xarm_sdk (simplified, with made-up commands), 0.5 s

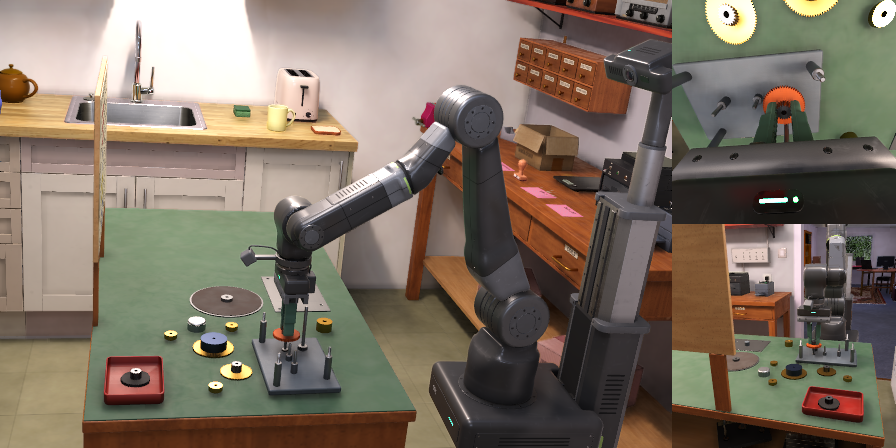R 520 10 67, 0 0 -100, 9 -100 0, 16. Base. Camera 733 1509 798, -18 -93 -32, -98 15 10
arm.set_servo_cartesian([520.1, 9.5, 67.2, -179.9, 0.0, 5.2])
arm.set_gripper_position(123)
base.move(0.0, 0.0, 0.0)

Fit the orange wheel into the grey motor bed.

arm.set_servo_cartesian([519.9, 9.2, 54.8, -179.9, 0.1, 5.2])
arm.set_gripper_position(0)
base.move(-0.2, 0.0, 0.0)
